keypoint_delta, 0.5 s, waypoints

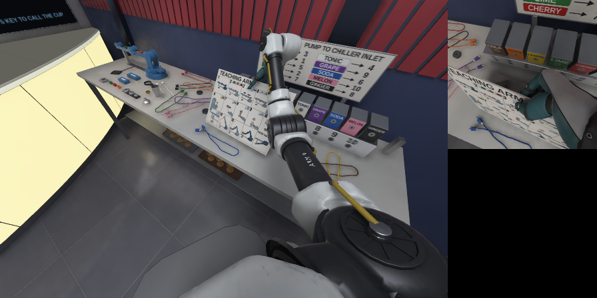R 134 353 686, -68 73 -2, 50 48 72, 0, tips 15 39 124, 20 51 126, 3 51 123, -13 49 122, -28 48 109. Base. Head -25 48. Camera 600, 1 77 64, 100 -1 0

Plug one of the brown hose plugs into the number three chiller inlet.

R487469483501500498501500498t505533483i498478490m501495497r502493496l501500500 B500500500
